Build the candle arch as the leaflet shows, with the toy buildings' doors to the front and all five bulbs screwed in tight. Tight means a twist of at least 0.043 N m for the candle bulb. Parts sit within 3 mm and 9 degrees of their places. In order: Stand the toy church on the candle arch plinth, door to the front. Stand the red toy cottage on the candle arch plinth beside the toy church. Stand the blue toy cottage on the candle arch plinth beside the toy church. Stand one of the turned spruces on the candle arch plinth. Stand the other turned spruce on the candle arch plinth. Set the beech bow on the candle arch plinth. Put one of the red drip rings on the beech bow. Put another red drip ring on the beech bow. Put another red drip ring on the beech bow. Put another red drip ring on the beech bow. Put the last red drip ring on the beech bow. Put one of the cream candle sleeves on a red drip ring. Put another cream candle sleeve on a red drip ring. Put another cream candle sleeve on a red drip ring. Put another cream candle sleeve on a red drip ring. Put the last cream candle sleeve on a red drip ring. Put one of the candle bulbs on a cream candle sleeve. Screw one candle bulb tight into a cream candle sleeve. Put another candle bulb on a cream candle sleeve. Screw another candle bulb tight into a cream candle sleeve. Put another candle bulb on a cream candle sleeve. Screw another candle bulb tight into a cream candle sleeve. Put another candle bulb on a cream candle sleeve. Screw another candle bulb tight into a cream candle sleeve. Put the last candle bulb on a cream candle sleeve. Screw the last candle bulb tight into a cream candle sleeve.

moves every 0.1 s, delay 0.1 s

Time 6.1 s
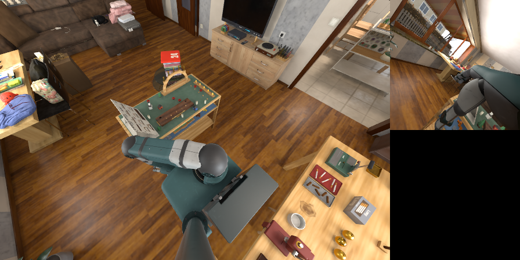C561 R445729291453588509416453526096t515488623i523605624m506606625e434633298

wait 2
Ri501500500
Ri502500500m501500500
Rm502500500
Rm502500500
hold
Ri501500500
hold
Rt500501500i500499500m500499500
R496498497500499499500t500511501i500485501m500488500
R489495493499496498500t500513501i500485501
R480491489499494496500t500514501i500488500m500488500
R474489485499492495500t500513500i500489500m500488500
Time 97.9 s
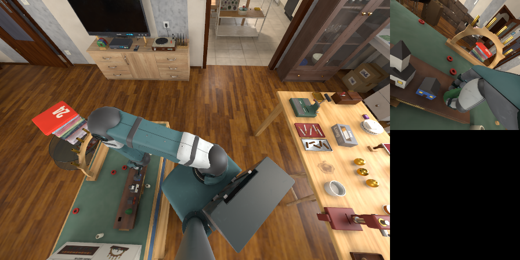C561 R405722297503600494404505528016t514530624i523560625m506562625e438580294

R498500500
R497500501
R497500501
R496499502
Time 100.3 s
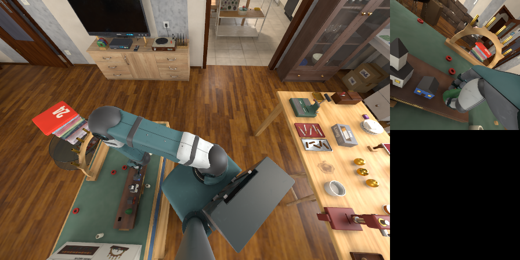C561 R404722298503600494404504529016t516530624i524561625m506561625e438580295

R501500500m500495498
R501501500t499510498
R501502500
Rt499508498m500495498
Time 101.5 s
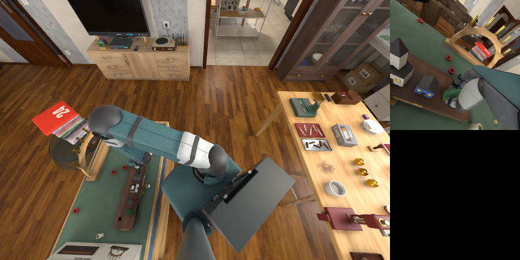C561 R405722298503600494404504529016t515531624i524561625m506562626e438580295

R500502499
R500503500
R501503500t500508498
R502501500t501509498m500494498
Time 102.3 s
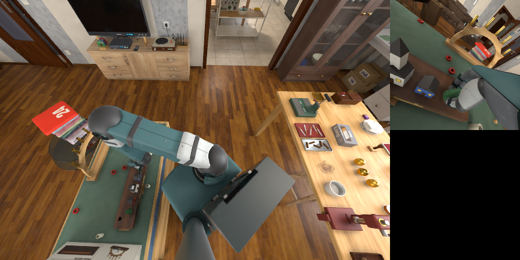C561 R406722298502600494404504529016t515531624i524561625m507563626e438580295

R501499499
R500500499
hold
hold
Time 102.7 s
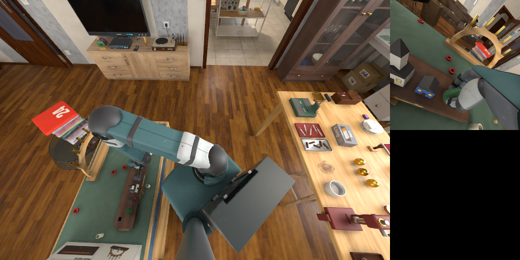C561 R406722298503600494404504529016t515531624i524561625m507563626e438580295

hold
R501497500
R501494499
R501495499
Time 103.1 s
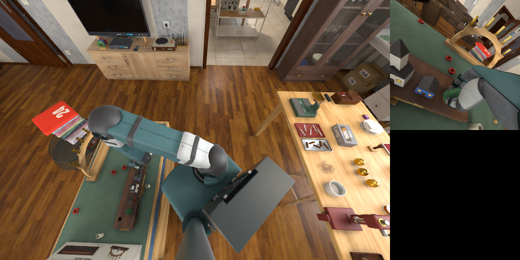C561 R406721298503600494404504529016t515531624i524561625m507563626e438580295

hold
hold
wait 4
R501499498500500499500
R501499497499499498500
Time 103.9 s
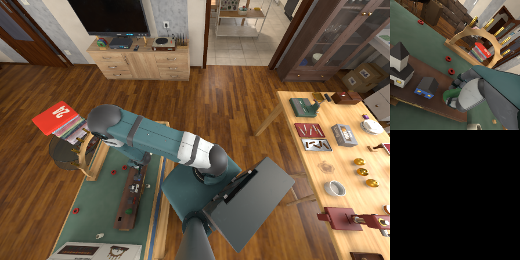C561 R406720298503600494404504529016t515531624i524561625m507563626e439579295

R501501497499499497500
R501503497
R502504498
R502505499
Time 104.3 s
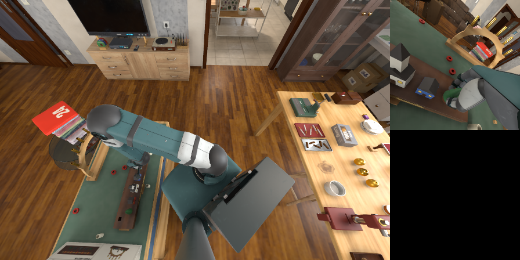C561 R405720297505600494404506528016t514531624i524562625m507563626e439578294

R502506499
R502506499t503508498m500492497
hold
R500499500500500500500
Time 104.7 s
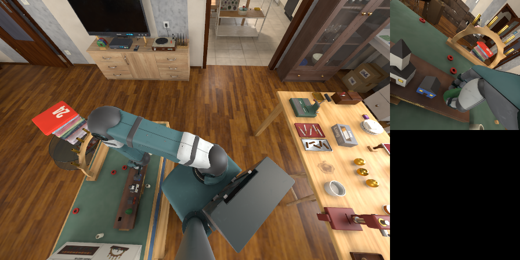C561 R405722297505600494404506528016t514531624i524561625m507563626e438580295

hold
hold
hold
hold
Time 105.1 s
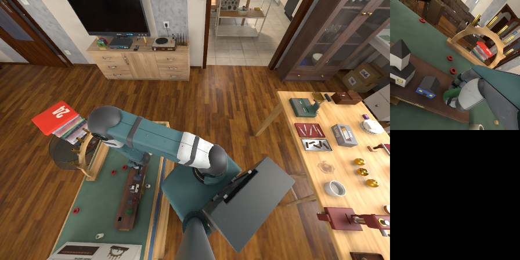C561 R405722297505600494404506528016t516531624i524561625m507563626e438580295

hold
R501500499
R501501499
R501502499
R501502499
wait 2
R501502500
hold
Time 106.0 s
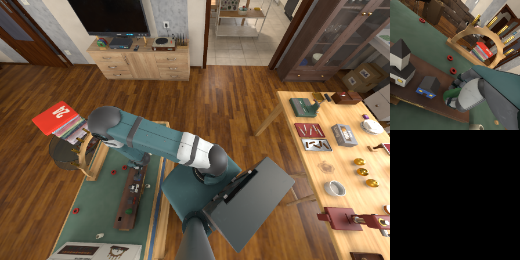C561 R405722297504600494404506528016t516531624i524561625m507563626e438580295

hold
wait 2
R501501499
R501500499
hold
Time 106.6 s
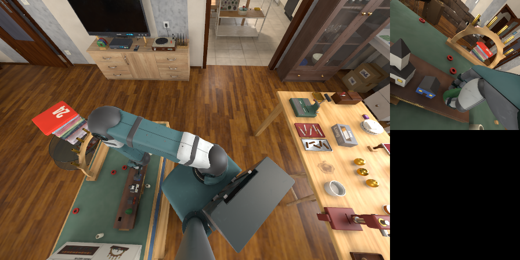C561 R405722298504600494404506528016t516531624i524561625m507563626e438580295

R500499499
hold
hold
R500501500
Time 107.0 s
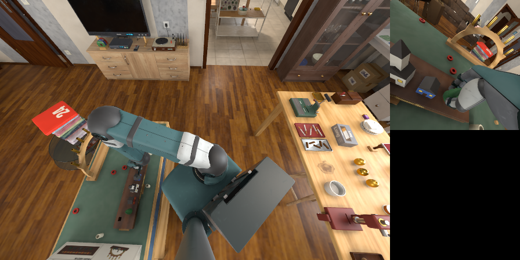C561 R405722297505600494404506528016t516531624i524561625m507563626e438580295

R500502500
R501502499
R500502499
hold
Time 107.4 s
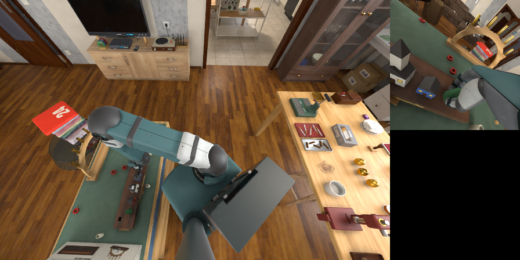C561 R405722297504600494404506528016t516530624i524561625m507563626e438580295

R500501500
R501500501
hold
R502499500
